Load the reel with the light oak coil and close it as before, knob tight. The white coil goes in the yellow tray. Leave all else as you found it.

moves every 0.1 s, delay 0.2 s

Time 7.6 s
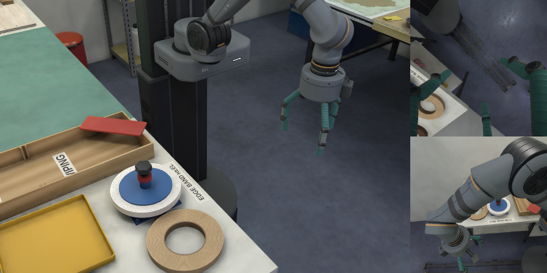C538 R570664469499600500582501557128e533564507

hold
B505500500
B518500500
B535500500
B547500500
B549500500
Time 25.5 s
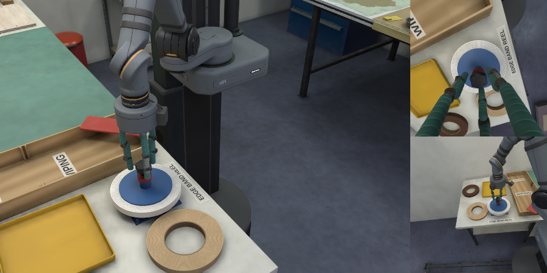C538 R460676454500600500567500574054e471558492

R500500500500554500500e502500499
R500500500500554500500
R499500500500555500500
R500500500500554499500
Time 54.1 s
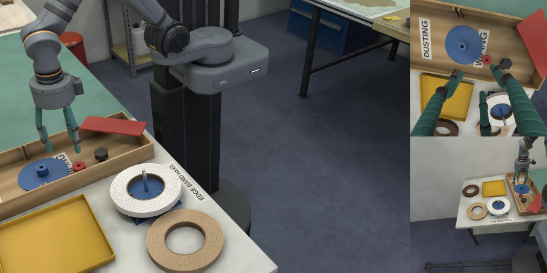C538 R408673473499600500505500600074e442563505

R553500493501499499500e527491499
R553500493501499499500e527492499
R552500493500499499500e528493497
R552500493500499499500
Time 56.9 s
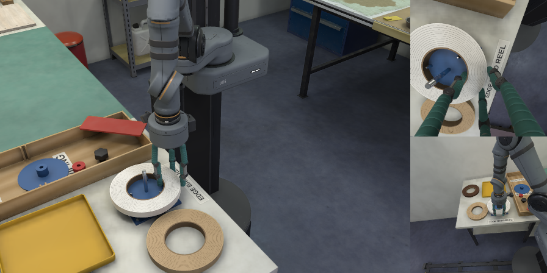C538 R477695464500600500500500600056e480564479

R499462500
R496458497
R491460493
R479469483
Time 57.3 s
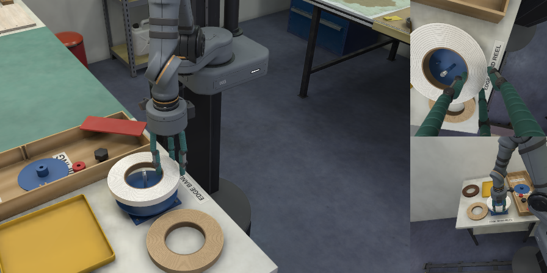C538 R477682464501600500500500600056e481558490

R468479474
R460490469
R456496466
R455498466
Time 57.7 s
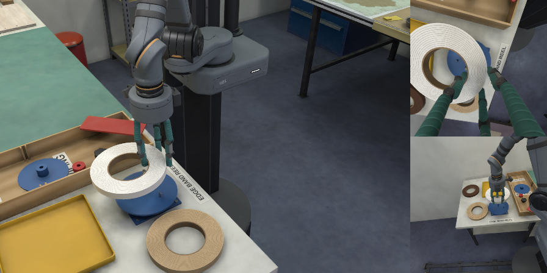C538 R467671456501600501500499600056e478555497

R455498466
R456498465
R456499465
R455501465
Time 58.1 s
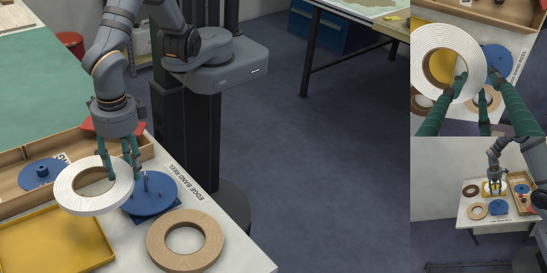C538 R448671442502600502500498600056e467562487

R456506466
R462518469
R470532474
R482541484
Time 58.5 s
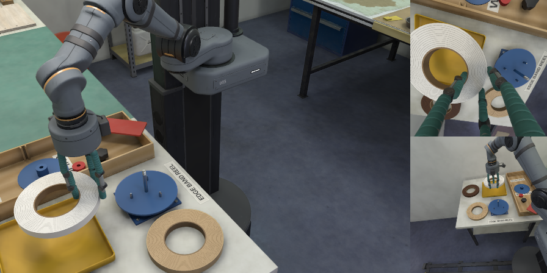C538 R430673428502600502500498600056e456575476

R492541492
R498531496
R500518497
R500507498
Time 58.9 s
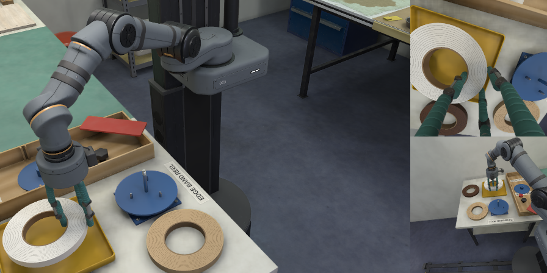C538 R423691423501600502500498600056e449590468

hold
hold
hold
hold
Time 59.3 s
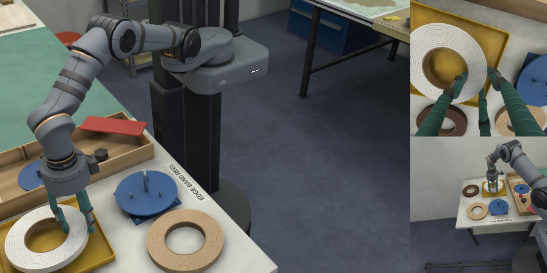C538 R423694422501600501500499600056e449593467

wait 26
R498502501
R496507501
R497513501
R498515500
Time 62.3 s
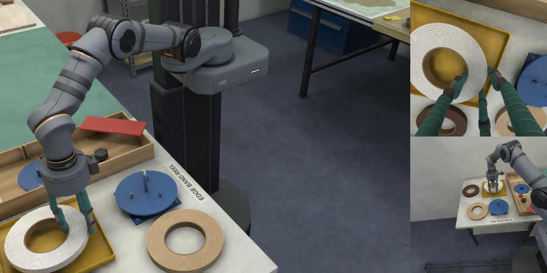C538 R423695423501600501500499600056e449593467

R500513500
R500507499499500501512
hold
hold
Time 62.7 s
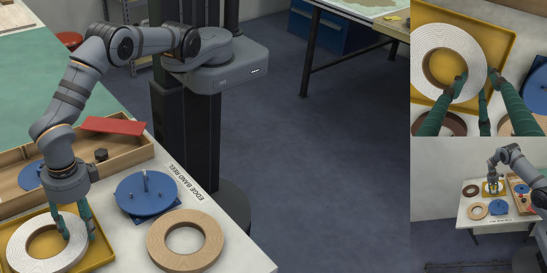C538 R422701423500600500500500600056e448596466

hold
hold
hold
hold
R500493501
